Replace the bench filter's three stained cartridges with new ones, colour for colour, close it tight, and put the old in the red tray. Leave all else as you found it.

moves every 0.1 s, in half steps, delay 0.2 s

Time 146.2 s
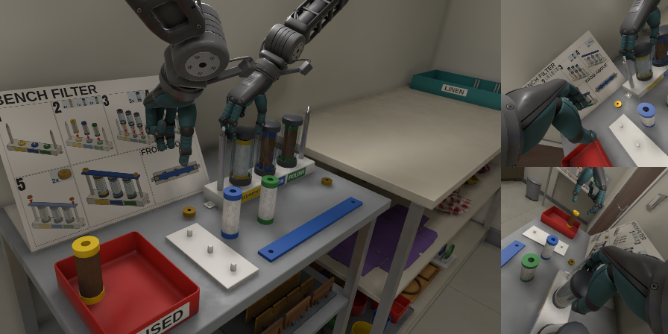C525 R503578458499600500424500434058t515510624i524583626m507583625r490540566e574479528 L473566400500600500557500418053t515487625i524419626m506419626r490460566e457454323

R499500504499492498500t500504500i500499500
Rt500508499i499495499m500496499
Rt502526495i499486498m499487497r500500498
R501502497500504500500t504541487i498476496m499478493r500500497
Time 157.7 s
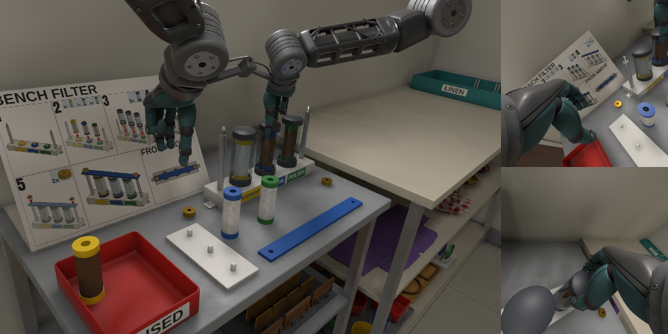C525 R520579476500600500499500600048t518513624i523576625m506576625r490542557e604504475 L473566400500600500557500418053t515487625i524419626m506419626r490460566e457454323

R501498502499380498500t498531493i499486498m500487497e532450627
R501498502500382500500t498523496i499490499m500490498
R501498504499382498500t498517497i499492499m500492498e496438620
R501500504499388498500t498514498i499494499m501494498
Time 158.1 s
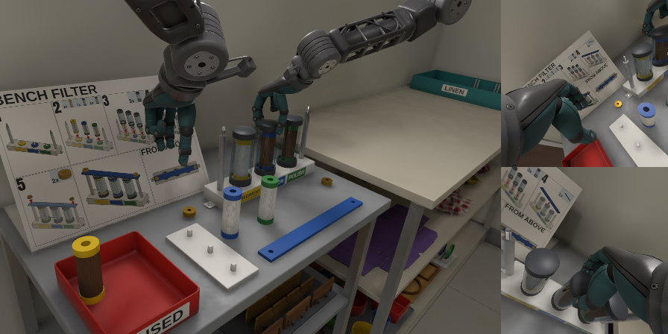C525 R519579475500600500426500567049t515513624i524577625m506578625r490543556e614497498 L473566400500600500557500418053t515487625i524419626m506419626r490460566e457454323

R501498504497394499500i498492499m500492498e450436611
R501498504497404499500t499523496i498488498m500488497
R499498504499416498500t501529494i498485497m500485496
R500498506499442498500t500513499i499493499m500493499
